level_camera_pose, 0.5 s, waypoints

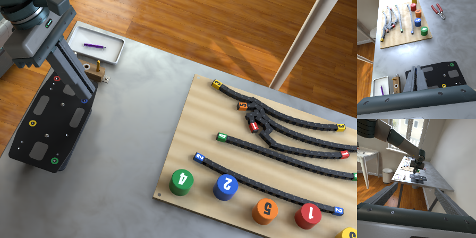R -464 597 703, 87 30 -40, -38 -12 -92, 128. L -25 755 527, 54 82 -19, -34 1 -94, 5. Camera 839, 16 83 53, 98 -19 0
R384649426587530460462488408128 L494689382554582481466501406005

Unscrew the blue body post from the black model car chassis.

L494688382548582469446500416015
